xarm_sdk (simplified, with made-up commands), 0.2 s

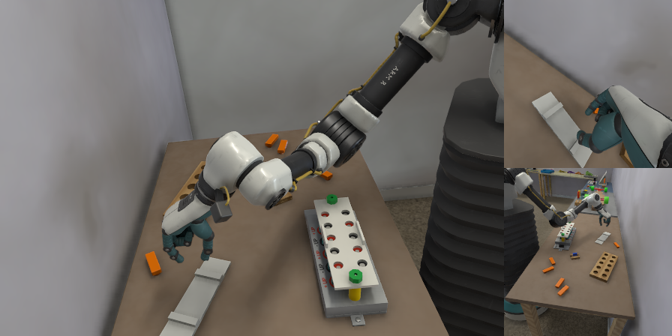R 493 -527 126, 0 0 -100, 48 -88 0, 19, tips 15 24 124, 15 70 125, 6 44 74, -10 40 66, -21 39 59. Base. Camera 891 -121 667, -71 -45 -55, -47 88 -10
arm.set_servo_cartesian([492.7, -526.8, 125.9, -179.7, 0.0, 28.7])
arm.set_gripper_position(164)
arm.move_thumb(14.6, 23.5, 123.9)
arm.move_index(15.2, 70.4, 125.3)
arm.move_middle(6.2, 43.7, 73.7)
arm.move_ring(-9.9, 40.0, 66.2)
arm.move_little(-21.1, 38.9, 59.5)
base.move(0.0, 0.0, 0.0)

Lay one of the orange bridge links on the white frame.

arm.set_servo_cartesian([490.6, -539.3, 121.0, -179.7, 0.0, 30.7])
arm.move_thumb(14.2, 23.5, 123.8)
arm.move_index(14.9, 70.2, 125.3)
arm.move_middle(6.0, 43.9, 73.6)
arm.move_little(-21.6, 39.7, 58.6)
